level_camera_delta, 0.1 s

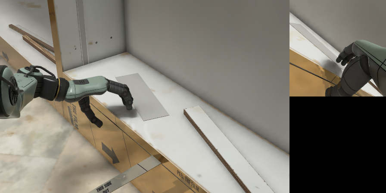R -115 756 1182, 49 87 6, 81 -49 33, 80, tips 20 6 149, 27 105 150, 5 107 150, -16 104 145. Camera 974, -1 51 86, 100 3 0

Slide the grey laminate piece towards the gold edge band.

R506503504504503493482t500511500i500489500m500490500r500495500
